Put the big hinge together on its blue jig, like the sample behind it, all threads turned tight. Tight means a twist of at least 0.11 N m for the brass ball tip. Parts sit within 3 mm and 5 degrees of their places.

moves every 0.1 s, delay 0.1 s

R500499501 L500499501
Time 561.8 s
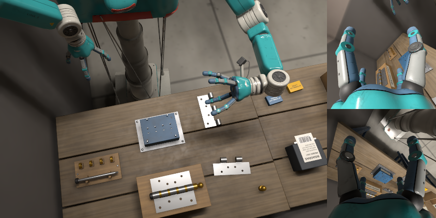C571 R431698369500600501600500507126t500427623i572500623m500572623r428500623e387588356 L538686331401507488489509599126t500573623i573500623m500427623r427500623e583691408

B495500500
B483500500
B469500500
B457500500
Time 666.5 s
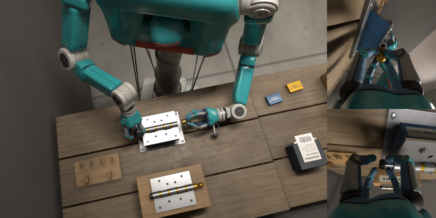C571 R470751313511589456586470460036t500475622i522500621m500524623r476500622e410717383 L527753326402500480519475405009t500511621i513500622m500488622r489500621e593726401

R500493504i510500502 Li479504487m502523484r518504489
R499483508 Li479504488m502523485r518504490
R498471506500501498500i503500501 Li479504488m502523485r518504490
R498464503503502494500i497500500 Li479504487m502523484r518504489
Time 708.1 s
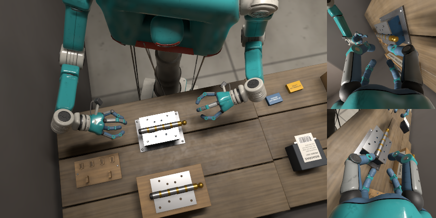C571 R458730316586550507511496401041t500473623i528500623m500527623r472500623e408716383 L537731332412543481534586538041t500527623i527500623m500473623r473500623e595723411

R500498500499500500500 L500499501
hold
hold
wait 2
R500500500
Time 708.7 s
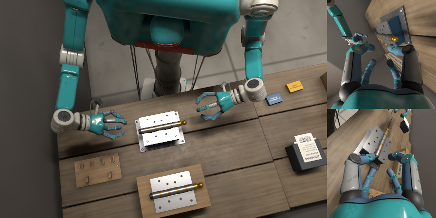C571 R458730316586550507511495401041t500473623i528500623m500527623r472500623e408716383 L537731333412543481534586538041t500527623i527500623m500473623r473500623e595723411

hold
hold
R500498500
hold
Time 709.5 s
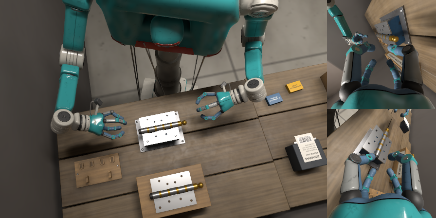C571 R458730316586550507511495401041t500473623i528500623m500527623r472500623e408716383 L537731333412543481534586538041t500527623i527500623m500473623r473500623e595723411

hold
hold
hold
hold
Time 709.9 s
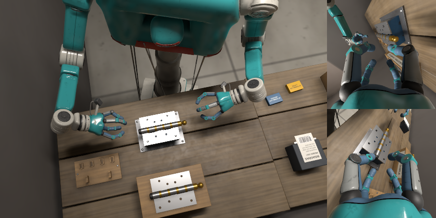C571 R458730316586550507511495401041t500473623i528500623m500527623r472500623e408716383 L537731333412543481534586538041t500527623i527500623m500473623r473500623e595723411

done
